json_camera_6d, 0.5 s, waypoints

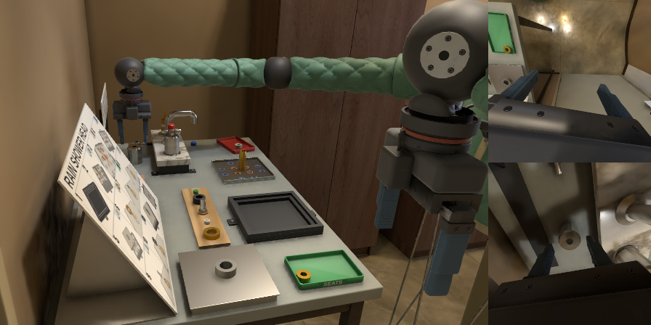R -347 -73 1223, -5 92 38, 96 -6 26, 60. L 181 93 429, -4 92 38, 9 38 -92, 110. Base. Camera 493, 5 -92 -38
{"right": {"position": [-0.347, -0.073, 1.223], "rotation": [-0.267, -0.383, 0.885, 0.963, -0.059, 0.265], "gripper": 0.060}, "left": {"position": [0.181, 0.093, 0.429], "rotation": [0.995, 0.006, 0.103, 0.093, 0.382, -0.919], "gripper": 0.110}, "base": [0.000, 0.000, 0.000]}

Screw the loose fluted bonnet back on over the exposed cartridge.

{"right": {"position": [-0.349, -0.045, 1.235], "rotation": [-0.269, -0.384, 0.884, 0.962, -0.059, 0.267], "gripper": 0.060}, "left": {"position": [0.180, 0.093, 0.429], "rotation": [0.995, 0.007, 0.103, 0.093, 0.381, -0.920], "gripper": 0.110}, "base": [0.000, 0.000, 0.000]}
